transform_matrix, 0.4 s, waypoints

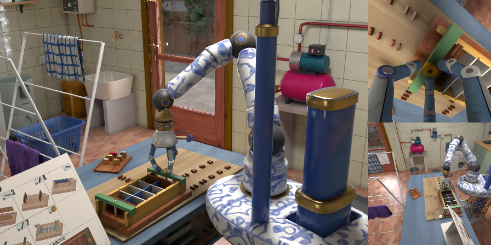R 373 169 110, -2 1 -100, -26 96 1, 32, tips 0 -24 146, 21 12 147, -21 12 147. Base. Camera -812 1000 785, 75 -58 -33, -62 -78 -2
matrix: -0.965 -0.262 -0.018 0.373 -0.262 0.965 0.011 0.169 0.014 0.015 -1.000 0.110; gripper: 0.032; thumb: 0.000 -0.024 0.146; index: 0.021 0.012 0.147; middle: -0.021 0.012 0.147
base: 0.000 0.000 0.000

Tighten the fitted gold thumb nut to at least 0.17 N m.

matrix: -0.473 -0.881 -0.018 0.373 -0.881 0.473 0.007 0.169 0.002 0.019 -1.000 0.110; gripper: 0.026; thumb: 0.000 -0.020 0.146; index: 0.017 0.010 0.147; middle: -0.017 0.010 0.147
